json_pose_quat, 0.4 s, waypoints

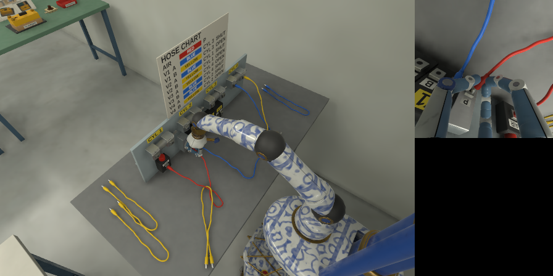R 658 28 71, 17 1 -99, -12 99 -1, 7, tips 0 -15 144, 8 7 142, -4 7 142. Base. Camera 191 523 1042, 38 -48 -79, -79 -62 0
{"arm": {"position": [0.658, 0.028, 0.071], "rotation": [0.087, -0.059, 0.994, -0.001], "gripper": 0.007, "thumb": [0.000, -0.015, 0.144], "index": [0.008, 0.007, 0.142], "middle": [-0.004, 0.007, 0.142]}, "base": [0.000, 0.000, 0.000]}

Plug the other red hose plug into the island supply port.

{"arm": {"position": [0.661, 0.026, 0.069], "rotation": [0.067, -0.070, 0.995, -0.003], "gripper": 0.000, "thumb": [0.000, -0.004, 0.138], "index": [-0.002, -0.001, 0.135], "middle": [0.004, -0.002, 0.135]}}
